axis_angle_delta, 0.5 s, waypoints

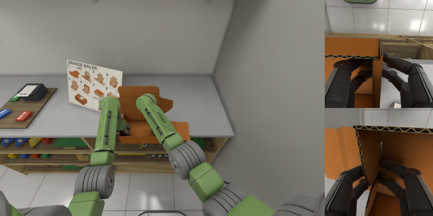R 564 10 873, 4 -25 -97, -9 96 -25, 0, tips 19 -8 147, 18 8 144, -18 5 144, -18 -12 145. L 533 234 871, 0 -1 -100, -1 100 -1, 3, tips 18 8 142, 18 -11 142, -18 -11 142, -18 7 142. Base. Head 0 48. Camera 111 0 1576, 67 0 -75, 0 -100 0

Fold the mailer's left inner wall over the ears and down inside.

right position: 0.0 0.0 -0.3; rotation: 0.18 0.93 0.33 0.4; gripper: 2.1; thumb: 0.0 -1.0 -0.1; index: 0.0 1.1 0.2; middle: 0.0 1.1 0.2; ring: 0.0 -0.9 0.1
left position: -0.1 0.1 -0.4; rotation: 0.32 0.19 -0.93 1.0; gripper: 0.0; thumb: 0.0 -2.1 -1.3; index: 0.0 3.2 -2.0; middle: 0.0 3.2 -2.0; ring: 0.0 -3.4 -2.4
base: 0.0 0.0 0.0
